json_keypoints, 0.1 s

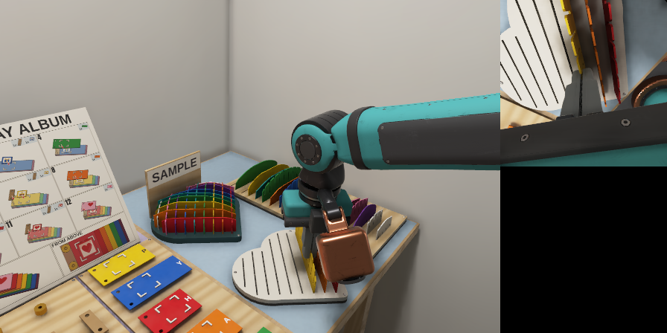R 435 310 49, 8 0 -100, 4 -100 0, 1. Base. Camera -108 450 482, 90 -4 -44, -3 -100 3
{"arm": {"points": [425.8, 310.0, 169.1, 434.4, 320.3, 49.4, 435.3, 299.5, 49.5]}, "base": [0.0, 0.0, 0.000]}

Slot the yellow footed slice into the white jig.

{"arm": {"points": [432.2, 309.1, 166.0, 436.3, 319.7, 46.1, 437.1, 299.7, 46.0]}, "base": [0.1, 0.1, 0.000]}
